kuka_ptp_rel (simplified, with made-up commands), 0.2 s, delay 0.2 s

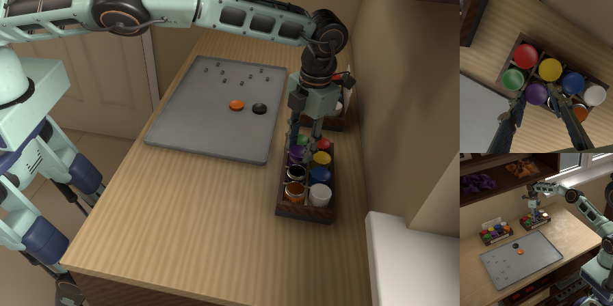R joints 9 71 36 40 -35 75 -26, 721 29 91, 1 0 -100, 65 -76 1, 45. Torso joints 401. Base. Camera 613 -589 637, -7 72 -69, 99 12 3

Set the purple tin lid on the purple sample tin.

PTP_REL {A1 -0.04, A2 0.10, A3 -0.01, A4 -0.15, A5 -0.01, A6 0.03, A7 -0.05}
GRIP(35.7)
